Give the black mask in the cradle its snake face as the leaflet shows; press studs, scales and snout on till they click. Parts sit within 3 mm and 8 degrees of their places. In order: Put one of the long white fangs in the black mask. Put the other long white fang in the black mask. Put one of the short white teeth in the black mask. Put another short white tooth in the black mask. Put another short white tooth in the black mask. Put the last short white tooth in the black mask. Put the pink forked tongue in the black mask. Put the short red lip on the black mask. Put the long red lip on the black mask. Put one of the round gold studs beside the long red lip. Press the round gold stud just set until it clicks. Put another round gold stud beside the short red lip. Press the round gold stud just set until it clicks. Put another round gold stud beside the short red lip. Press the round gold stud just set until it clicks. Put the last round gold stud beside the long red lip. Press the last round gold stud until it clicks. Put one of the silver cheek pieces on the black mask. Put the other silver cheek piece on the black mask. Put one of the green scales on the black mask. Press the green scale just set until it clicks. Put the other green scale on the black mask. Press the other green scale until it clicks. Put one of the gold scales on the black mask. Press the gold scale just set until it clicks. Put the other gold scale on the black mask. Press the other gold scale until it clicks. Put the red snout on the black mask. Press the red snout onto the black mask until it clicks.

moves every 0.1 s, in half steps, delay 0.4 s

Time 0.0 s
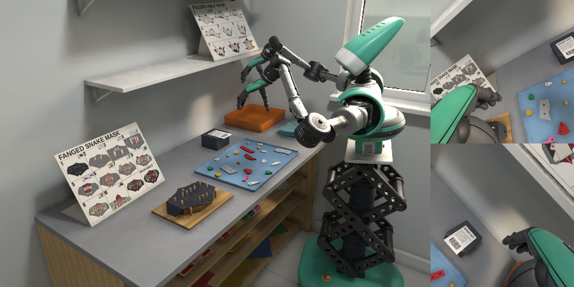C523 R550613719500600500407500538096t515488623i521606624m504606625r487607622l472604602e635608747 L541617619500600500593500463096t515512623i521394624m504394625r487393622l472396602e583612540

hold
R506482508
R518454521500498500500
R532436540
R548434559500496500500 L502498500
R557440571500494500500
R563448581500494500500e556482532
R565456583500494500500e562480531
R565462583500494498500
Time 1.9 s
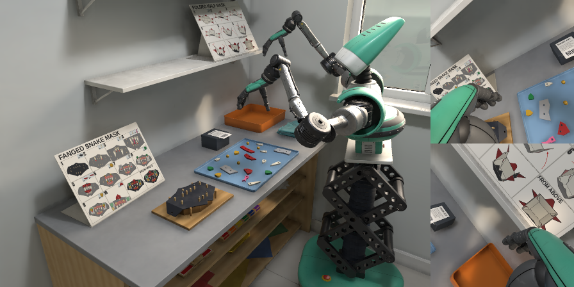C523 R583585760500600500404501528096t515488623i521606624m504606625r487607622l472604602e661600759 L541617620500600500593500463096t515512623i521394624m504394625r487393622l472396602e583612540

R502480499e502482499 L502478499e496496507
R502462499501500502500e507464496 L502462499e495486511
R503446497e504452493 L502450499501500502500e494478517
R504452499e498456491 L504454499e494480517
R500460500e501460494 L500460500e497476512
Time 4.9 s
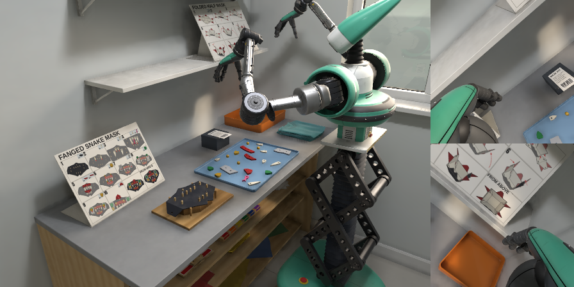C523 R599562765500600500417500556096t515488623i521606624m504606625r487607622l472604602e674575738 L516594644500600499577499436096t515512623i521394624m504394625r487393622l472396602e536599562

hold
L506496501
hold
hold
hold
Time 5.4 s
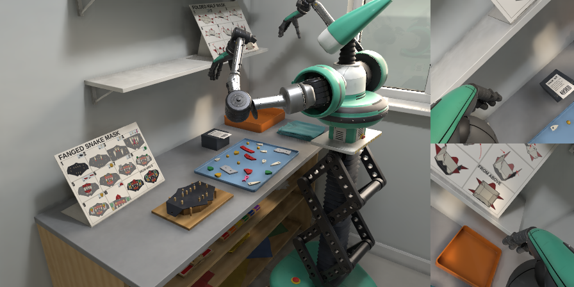C523 R604562766500600500421500562096t515488623i521606624m504606625r487607622l472604602e676575732 L512594651500600499572499431096t515512623i521394624m504394625r487393622l472396602e522599570

hold
hold
hold
hold
Lt517491502i501493497m500497500
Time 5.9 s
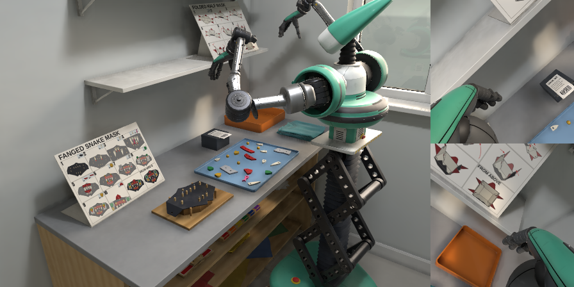C523 R603562766500600500421500562096t515488623i521606624m504606625r487607622l472604602e676575732 L511594651500600499572499431096t515512623i521394624m504394625r487393622l472396602e522599570

Lt548461497i502480490m500484497r499493498l499498499
Lt559431479i504471482m500471491r498479491l496494496
Lt538412459i505469476m500462482r496474486l492488490
Lt499420455m500470481r496473481l491486487
Lt482450469r497483486l492487486
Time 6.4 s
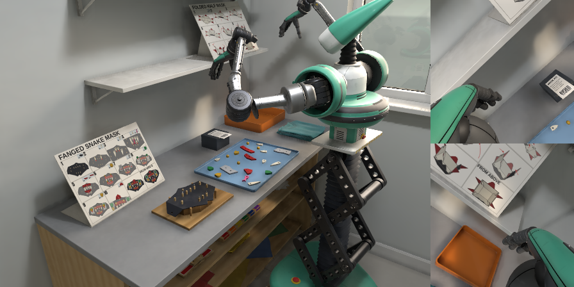C523 R604562766500600500421500562096t515488623i521606624m504606625r487607622l472604602e676575732 L512593651500600499572499431096t525508625i521392623m504392625r487393622l472396602e522599570

Lt483478487i501497496m501495495r499494495l495493493
Lt490495500i501500500m500506505r500502502
Lt493506509i502509508m500550523r501525516l500506505
Lt487514516i502517514m501598504r505578512l506544517
Lt480519516i502520514m501600457r507599472l515577496
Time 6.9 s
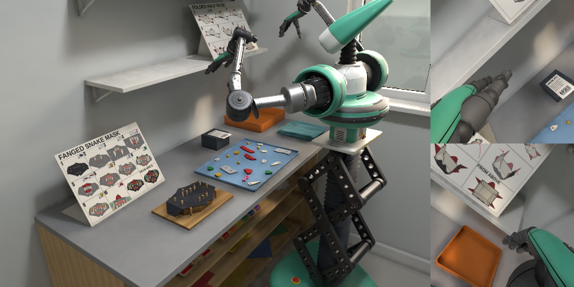C523 R604562766500600500421500562096t515488623i521606624m504606625r487607622l472604602e676575732 L512593651500600499572499431032t564401576i526359601m504348604r483358601l462381591e522599570

Lt478516510i501516509m501559439r506572440l515572462
Lt485507502i501508504m500515456l519536452
Lt494504500i501502501l507506471
Lt499503501i500500499m500500495l499499489
Lt500503501i500501500m500500498
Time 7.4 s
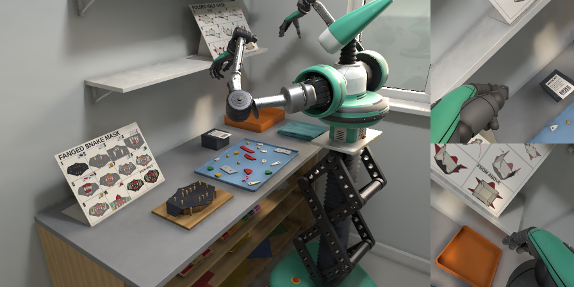C523 R604562766500600500421500562096t515488623i521606624m504606625r487607622l472604602e676575732 L512593651500600499572499431000t543414593i529382618m505457593r489454599l463448598e522599570

L499504504i500499499l500499497
L495512511i500498498
L491524520501500502500e501498496
L486538532e500494490
L483552539501500504500e500496490
